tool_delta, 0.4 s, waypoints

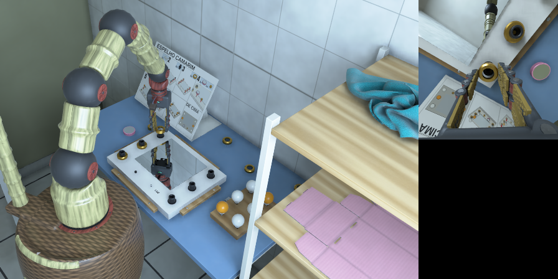R -154 1219 1462, 0 100 1, -98 0 18, 42. Base. Camera 1307, 3 66 75, 100 -5 0

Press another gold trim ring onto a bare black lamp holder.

R499501502500500500491 B500500500
